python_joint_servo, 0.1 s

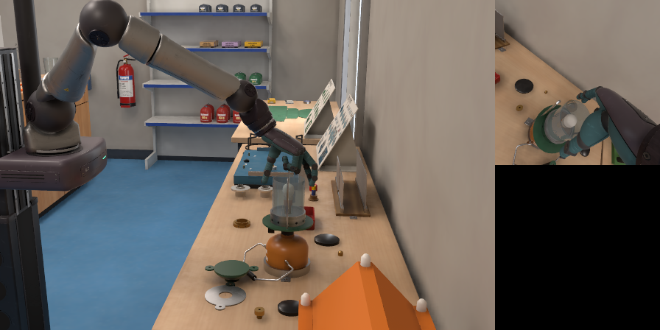R joints 40 52 54 91 101 -32 -129, 661 -21 237, 0 0 -100, 100 -1 0, 96, tips 15 -11 123, 24 104 125, 6 105 125, -10 40 63, -22 40 55. Torso joints 763. Base. Camera 679 -1325 632, -9 96 -27, 100 9 0
arm.servo_j([0.690, 0.910, 0.938, 1.595, 1.760, -0.552, -2.249])
arm.gripper.move(0.096)
arm.move_thumb(0.015, -0.011, 0.123)
arm.move_index(0.024, 0.104, 0.125)
arm.move_middle(0.006, 0.105, 0.125)
arm.move_ring(-0.010, 0.040, 0.063)
arm.move_little(-0.022, 0.040, 0.055)
torso.move(0.763)
base.move(0.000, 0.000, 0.000)

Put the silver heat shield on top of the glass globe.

arm.servo_j([0.731, 0.866, 1.006, 1.594, 1.842, -0.605, -2.324])
arm.move_middle(0.006, 0.104, 0.125)
arm.move_ring(-0.010, 0.040, 0.065)
arm.move_little(-0.022, 0.040, 0.056)
